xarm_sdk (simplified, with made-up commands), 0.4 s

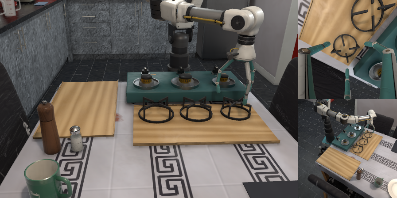R 696 -56 91, -1 0 -100, -98 21 1, 130, tips 0 -72 200, 62 36 200, -62 36 200. Base. Camera 1538 -694 549, -86 28 -44, 30 95 1
arm.set_servo_cartesian([696.4, -56.4, 90.7, 179.3, -0.1, -101.9])
arm.set_gripper_position(634)
arm.move_thumb(0.0, -71.6, 199.9)
arm.move_index(61.9, 35.8, 199.9)
arm.move_middle(-62.2, 35.6, 200.0)
base.move(0.0, 0.0, 0.0)

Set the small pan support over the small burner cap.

arm.set_servo_cartesian([705.7, -58.6, 81.7, 180.1, -0.1, -104.2])
arm.move_thumb(0.0, -71.8, 199.9)
arm.move_index(62.2, 36.0, 199.9)
arm.move_middle(-62.6, 35.8, 200.0)
base.move(0.1, -0.1, 0.0)
